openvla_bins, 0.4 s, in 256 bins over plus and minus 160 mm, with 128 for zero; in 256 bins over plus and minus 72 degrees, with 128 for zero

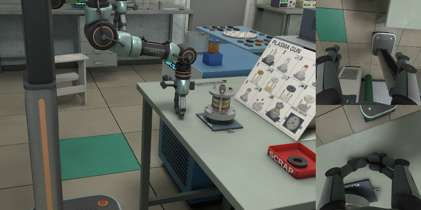R 86 35 1406, -4 93 37, -7 -37 93, 2, tips 0 -12 129, 12 7 131, -12 8 131. L -176 -344 1725, -5 93 37, 33 36 -87, 126, tips 0 75 145, 12 -74 147, -12 -74 147. Base. Camera 554, 4 -93 -37

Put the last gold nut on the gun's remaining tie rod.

128 127 128 128 128 128 0 128 130 127 128 126 127 128 127 127 128 128 128 128 128 128 255 128 128 128 128 128 128 128 128 128 128 128 128
